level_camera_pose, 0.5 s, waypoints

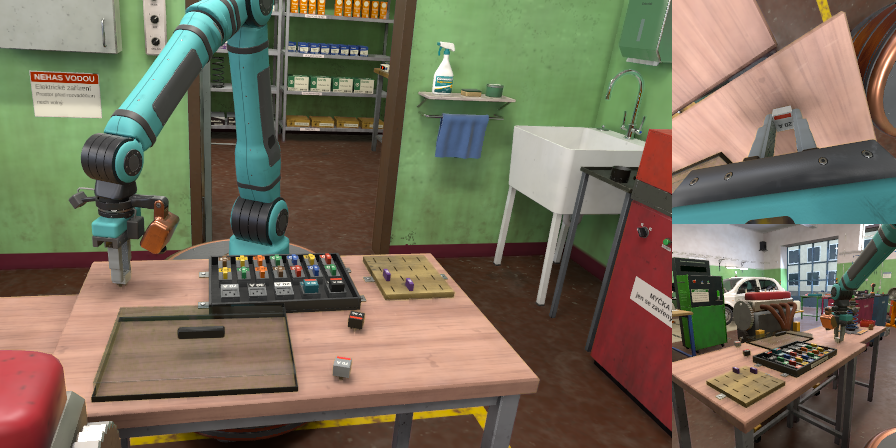R -381 503 981, 0 100 -1, 7 1 100, 24. Camera 532, 2 36 93, 100 -7 0
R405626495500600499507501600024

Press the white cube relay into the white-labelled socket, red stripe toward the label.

R415622494500600500517500599000
